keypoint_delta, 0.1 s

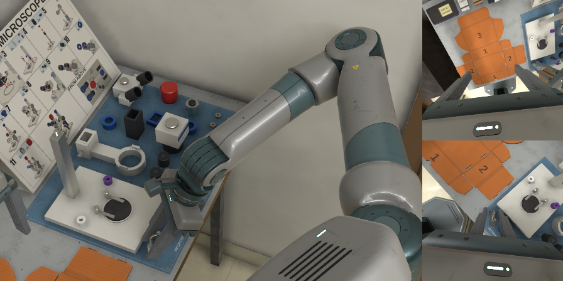R -119 1125 666, -43 89 -13, -29 0 96, 31. L -343 877 495, 0 100 0, 55 0 84, 128. Base. Camera 1969, 0 77 64, 100 0 0

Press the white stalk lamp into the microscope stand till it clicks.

R500506500499499500499499500 L500500500 B500500500
